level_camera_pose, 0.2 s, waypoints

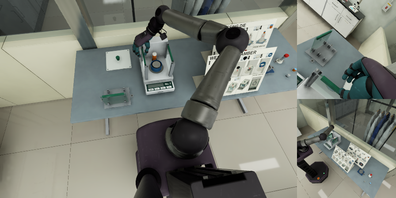R -37 619 587, -1 100 -3, -96 -2 -28, 20, tips 15 29 124, 21 64 126, 4 65 126, -13 65 121, -27 68 110. Base. Camera 847, 0 91 42, 100 0 0
R491655397499600497404498472020t500500500i500500500m500500500r500500500l500500500 B500500500

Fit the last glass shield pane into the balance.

R481654384497600498400497506020
